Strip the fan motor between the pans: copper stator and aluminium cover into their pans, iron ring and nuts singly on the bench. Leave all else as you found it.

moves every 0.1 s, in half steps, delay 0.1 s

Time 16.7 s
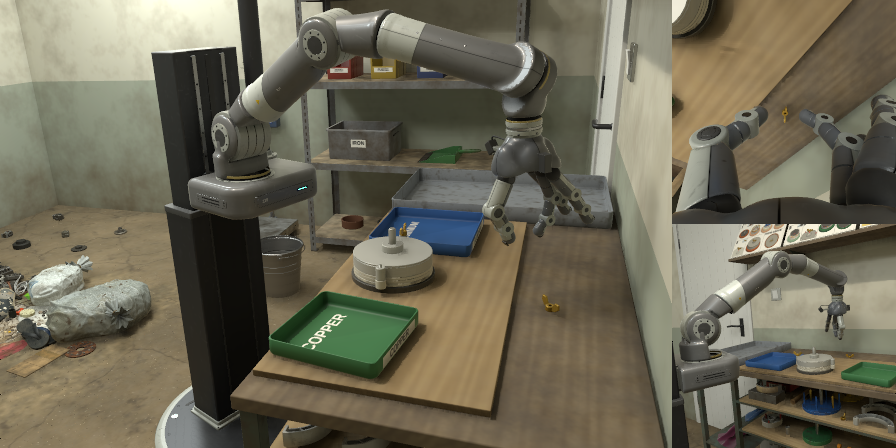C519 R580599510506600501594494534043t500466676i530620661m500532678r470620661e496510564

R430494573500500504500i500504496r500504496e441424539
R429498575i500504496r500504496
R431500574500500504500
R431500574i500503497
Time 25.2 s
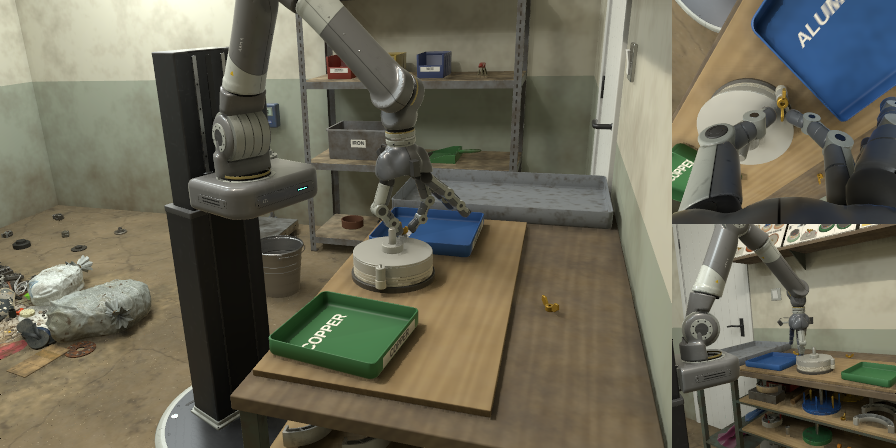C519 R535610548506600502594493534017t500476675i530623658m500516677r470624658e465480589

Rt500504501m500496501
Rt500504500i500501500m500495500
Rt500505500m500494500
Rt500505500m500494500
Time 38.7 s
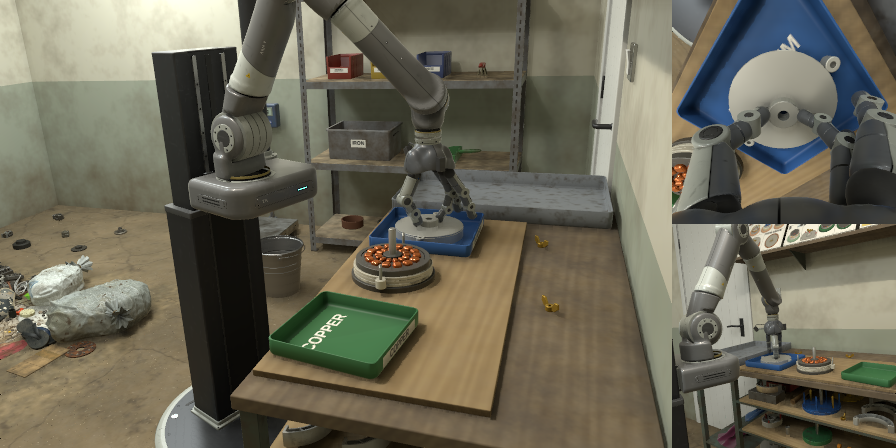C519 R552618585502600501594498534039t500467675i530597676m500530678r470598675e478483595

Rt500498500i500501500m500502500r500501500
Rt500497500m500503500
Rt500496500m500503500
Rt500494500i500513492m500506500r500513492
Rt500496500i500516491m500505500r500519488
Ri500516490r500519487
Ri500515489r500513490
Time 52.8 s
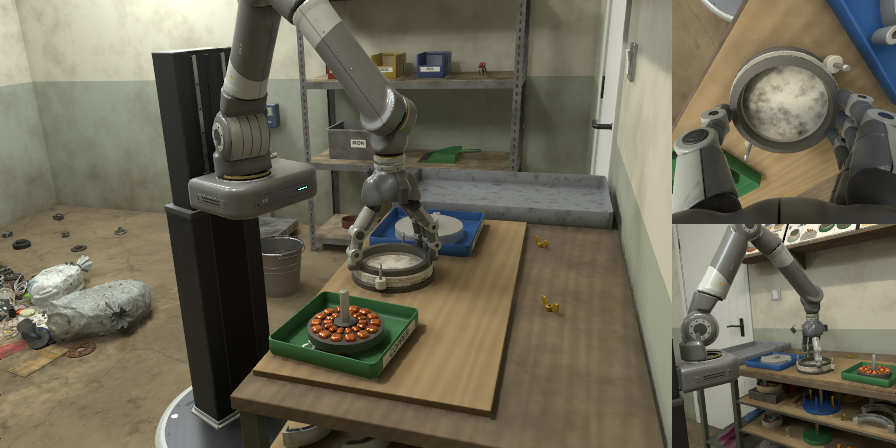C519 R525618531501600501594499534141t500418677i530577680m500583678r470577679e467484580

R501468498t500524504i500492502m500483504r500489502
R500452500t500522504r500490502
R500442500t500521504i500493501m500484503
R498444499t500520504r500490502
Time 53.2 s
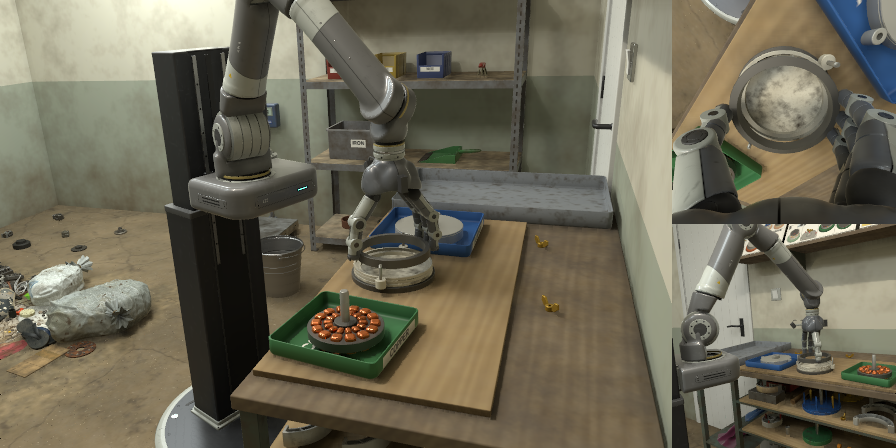C519 R525610531501600500594499534142t500418677i530577680m500583678r470578679e464482584

R498456499
R501474498
R500490500t500519503i500494501m500485503r500491501
hold
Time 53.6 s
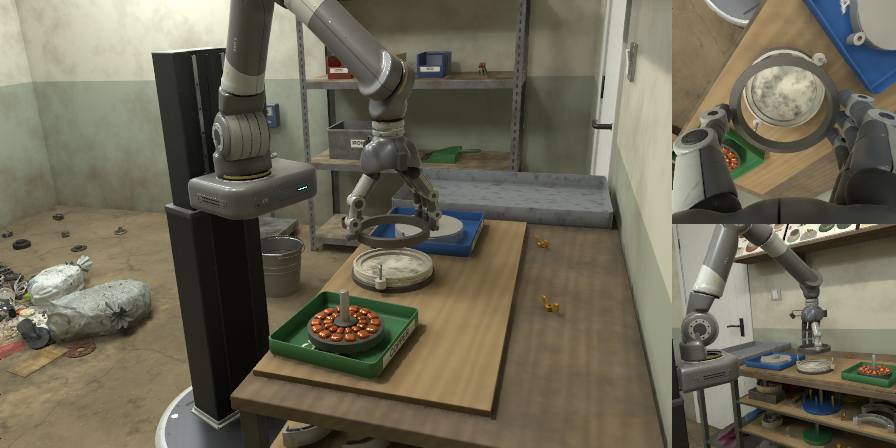C519 R525602531501600500594498534142t500417677i530577679m500583678r470577679e462480587

hold
R528498502500496500500
R559502500500494500500t500517504i500495501m500486503r500492502
R586506499500490500500m500487503r500493502
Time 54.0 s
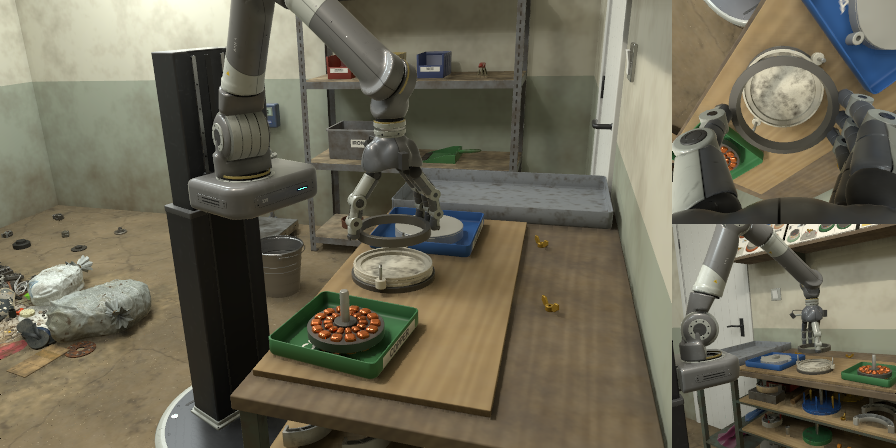C519 R529602531501600501593498536142t500417677i530577679m500582678r470577679e465482584

R600506501500488500500t500516504i500496501
R605506501500488500500
R606506499499488497500
R606506499499488497500t500518503i500495501m500486503
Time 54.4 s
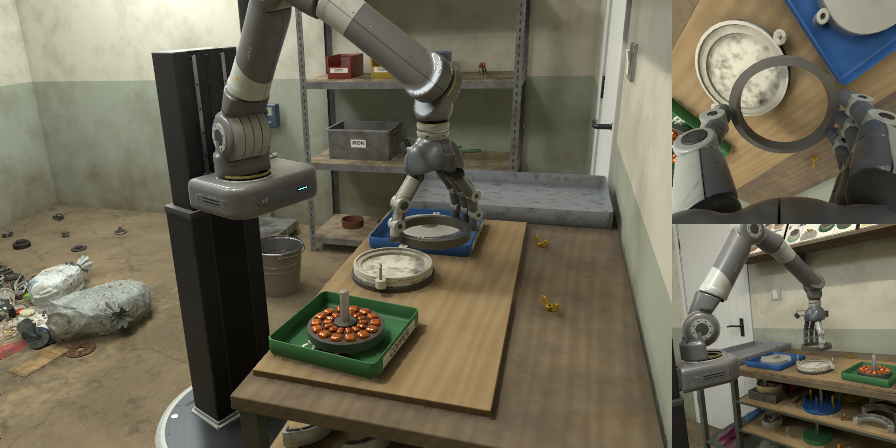C519 R554605531501600501590499545142t500417677i530577679m500582678r470577679e479491576

R606506499499488497500t500519503i500494501r500492501
R606506499499488497500
R606506499499488497500t500519504
R605506501499486497500
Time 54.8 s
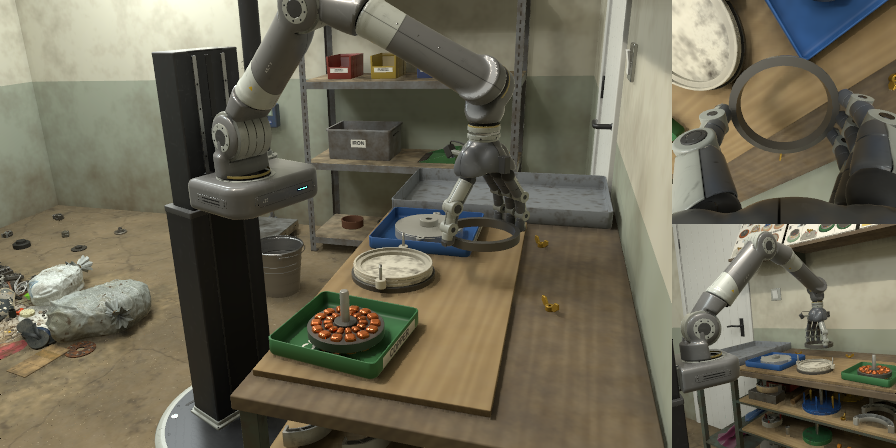C519 R575607531501600501586499552142t500417677i530577679m500582678r470577679e494503571

R603506500498488499500t500517504i500495501
R595504499498490499500
R589504498499490497500t500516503i500496501m500487503r500493502
R578514498499490497500
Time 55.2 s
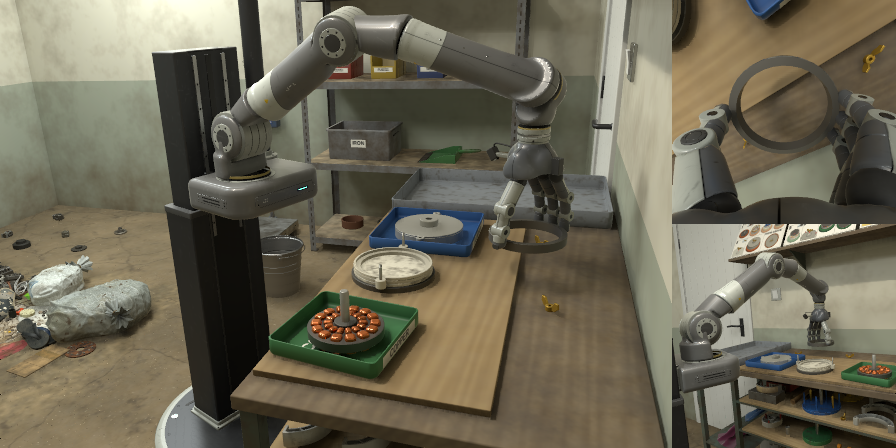C519 R598609531500600501581499559142t500417677i530577679m500582678r470577679e511522570

R568532500499492497500
R557546500499494497500
R534556498499496497500i500495501m500486503
R510562498
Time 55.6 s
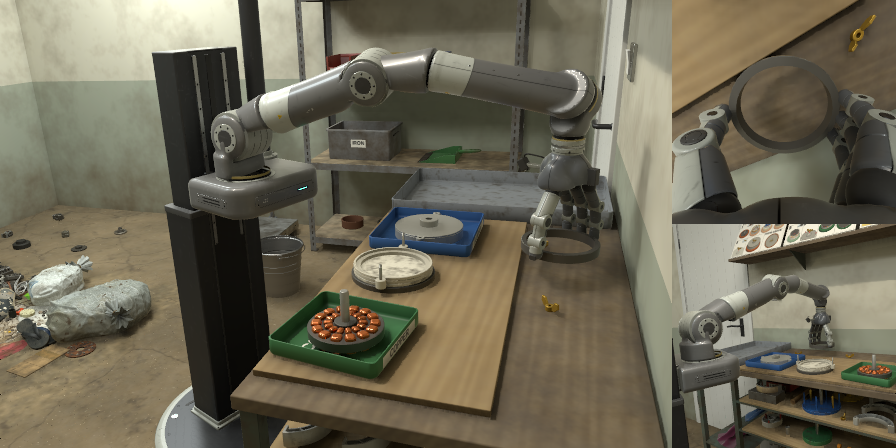C519 R612618531501600501577499564142t500417677i530578679m500583678r470577679e522542571

R499548497
R499528497
R501508498
R498498499
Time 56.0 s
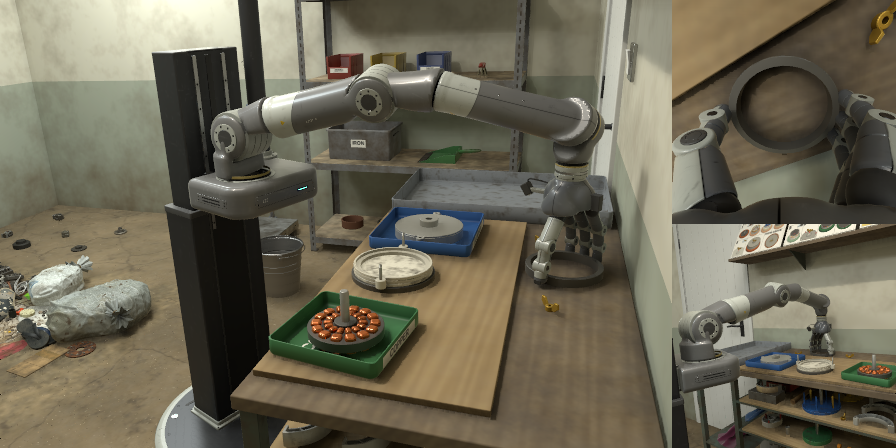C519 R612628531501600501577499564142t500417677i530577679m500582678r470577679e522544570

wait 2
R500500500t500512503i500496501m500489503r500494501
Rt500504501i500499500m500496501r500498500
Rt500499500i500501500m500501500r500501500
Rt500498500i500502500m500502500r500502500
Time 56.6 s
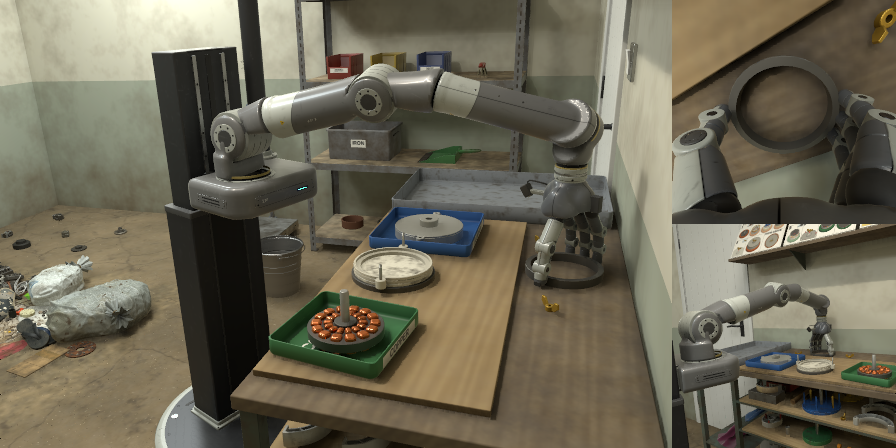C519 R612628531501600501577499564144t500416676i530578679m500583678r470578679e522544570

Rt500497500i500504500m500504500r500504500
Rt500496500i500505500m500504500r500504500
Rt500493500i500509500m500506500r500508500
Rr500508500
Ri500505500m500502501
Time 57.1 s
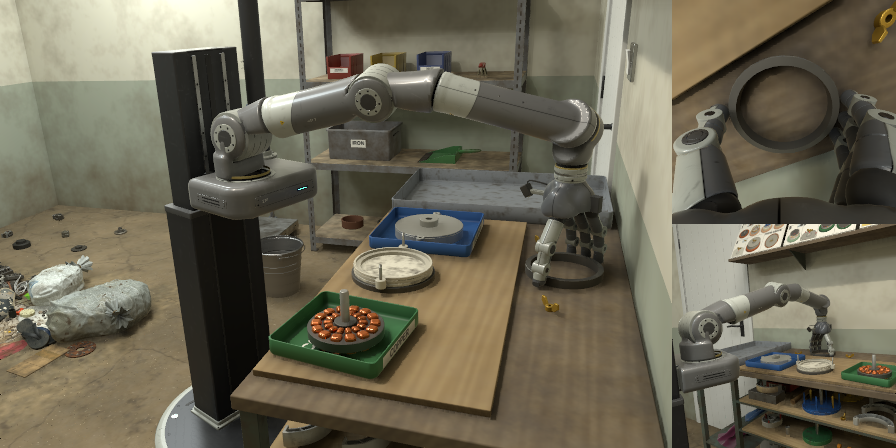C519 R612628531502600501577498564152t500409676i530587679m500590677r470586679e522544570

Ri500502499r500503500
R499494502
R499472502m500499500
R498446499
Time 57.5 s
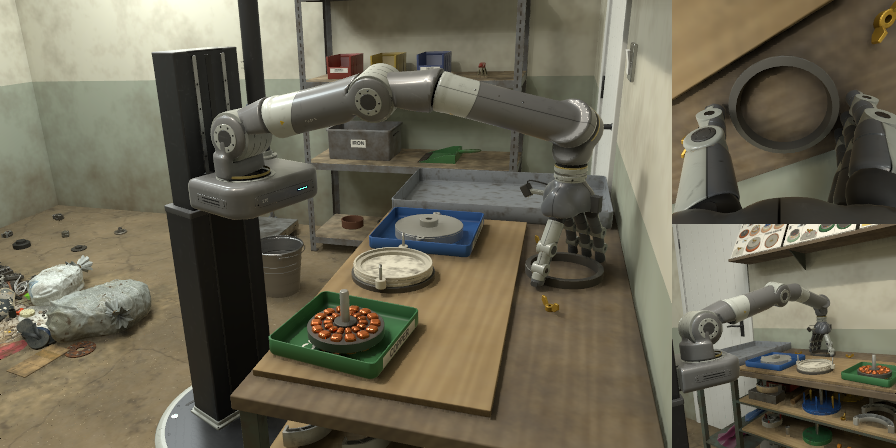C519 R612627531501600501577498564152t500407676i530590678m500591678r470591679e522543570

R496420500
R487408505
R466412511
R446426517
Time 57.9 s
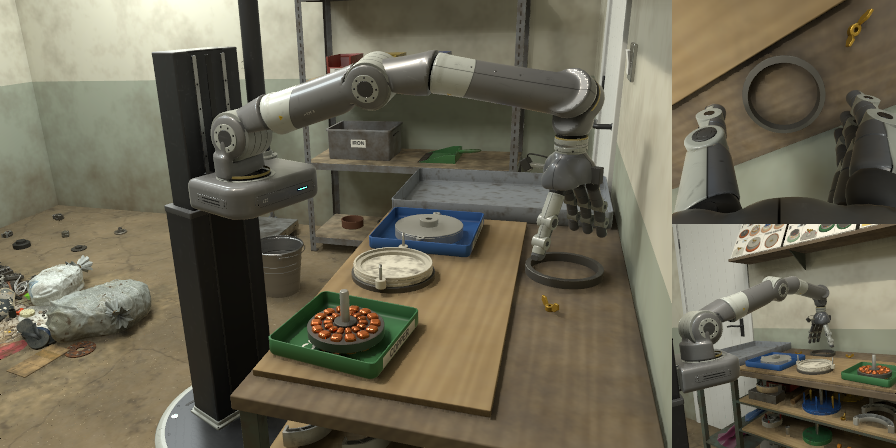C519 R610609532502600501577498564152t500407676i530590678m500590678r470591679e517530572

R432438524
R422448531
R417452533
R415454532
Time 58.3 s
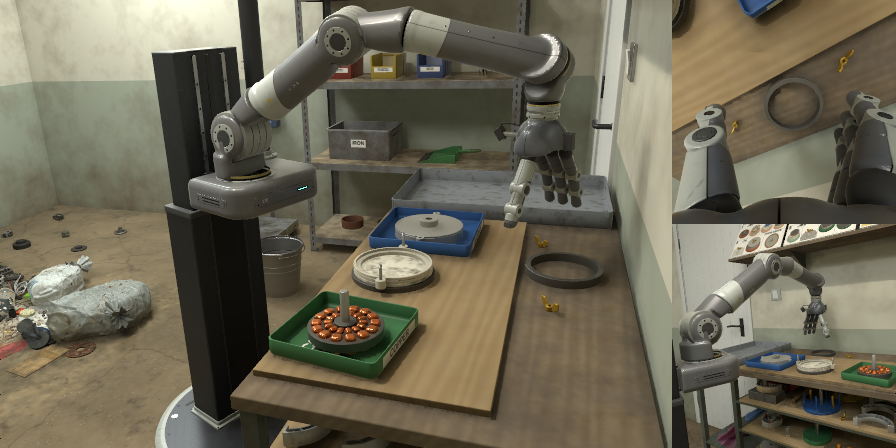C519 R592594538502600500577498564152t500407676i530590678m500590678r470591679e501506575

R427462526
R444470521
R468484512
R489494504
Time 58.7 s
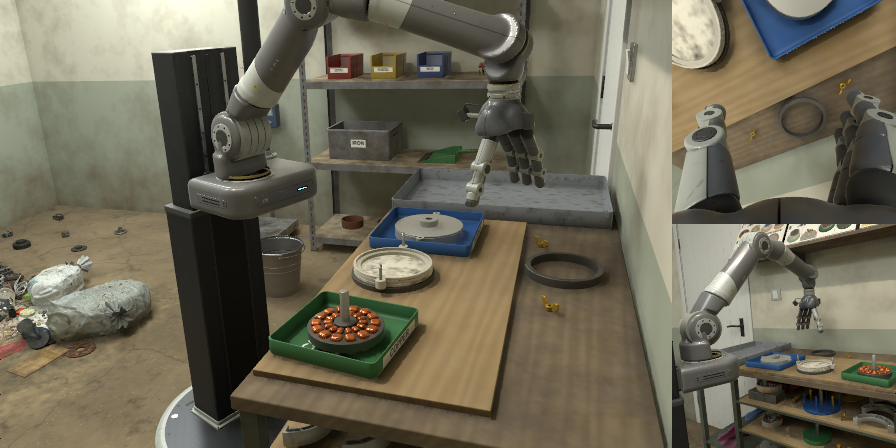C519 R580588543503600500577498564152t500407676i530590678m500590678r470591679e489495580

hold
hold
hold
hold
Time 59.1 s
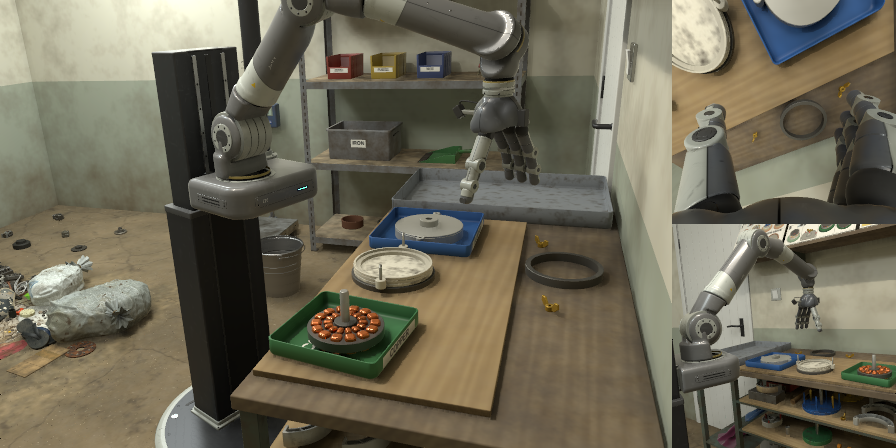C519 R579588543502600501577498564152t500407676i530590678m500590678r470591679e490495580

hold
hold
hold
hold
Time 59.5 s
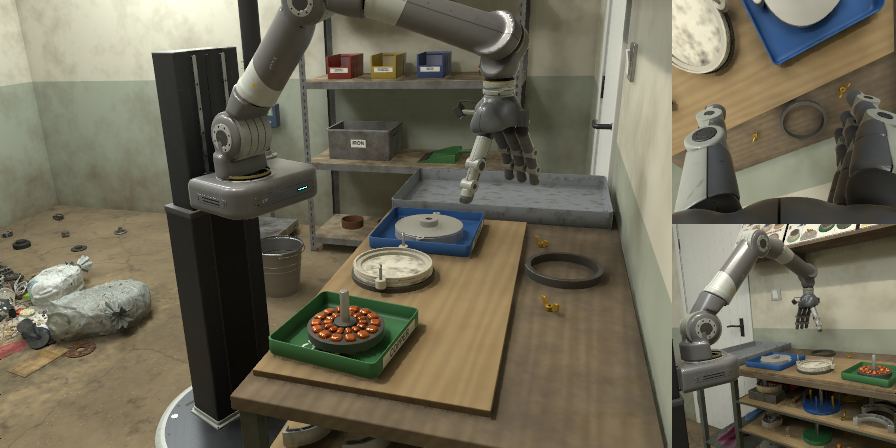C519 R579588543502600501577498564152t500407676i530590678m500590678r470591679e490495580

hold
hold
hold
hold
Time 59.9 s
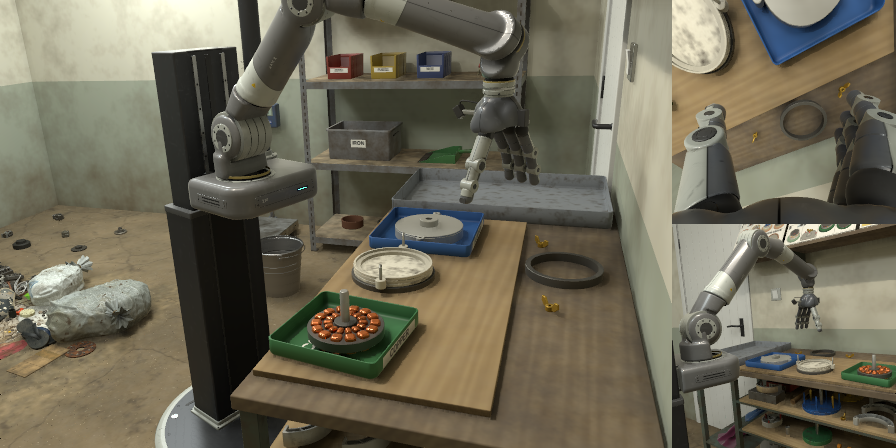C519 R579588543502600501577498564152t500407676i530590678m500590678r470591679e490495580

done
